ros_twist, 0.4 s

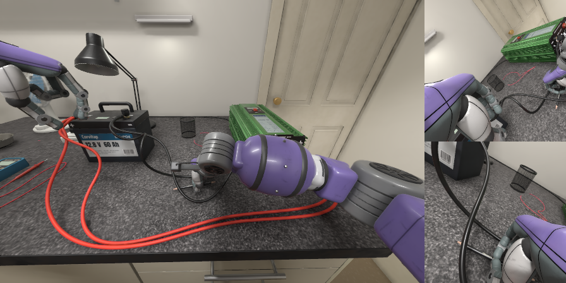R 537 56 -1, -4 16 -99, 98 20 -1, 0, tips 17 38 106, 19 53 108, 6 45 63, -10 43 56. L 457 272 263, 20 0 -98, -89 42 -18, 24, tips 15 -28 124, 24 -66 125, 6 -67 126, -10 -40 66. Base. Head 0 29. Camera 201 0 349, 88 0 -48, 0 -100 0

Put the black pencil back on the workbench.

right_twist: {linear: {x: 0.001, y: 0.000, z: -0.003}, angular: {x: 0.00, y: 0.00, z: 0.00}}
right_gripper: {position: 0.000}
right_thumb: {thumb_x: -0.002, thumb_y: -0.024, thumb_z: 0.011}
right_index: {index_x: -0.005, index_y: 0.025, index_z: 0.015}
right_middle: {middle_x: 0.000, middle_y: 0.000, middle_z: 0.000}
right_ring: {ring_x: 0.000, ring_y: 0.000, ring_z: 0.000}
left_twist: {linear: {x: 0.000, y: 0.000, z: 0.000}, angular: {x: 0.00, y: 0.00, z: 0.00}}
left_gripper: {position: 0.024}
left_thumb: {thumb_x: 0.000, thumb_y: 0.000, thumb_z: 0.000}
left_index: {index_x: 0.000, index_y: 0.000, index_z: 0.000}
left_middle: {middle_x: 0.000, middle_y: 0.000, middle_z: 0.000}
left_ring: {ring_x: 0.000, ring_y: 0.000, ring_z: 0.000}
cmd_vel: {linear: {x: 0.000, y: 0.000}, angular: {z: 0.000}}
head: {pan: 0.00, tilt: 0.00}
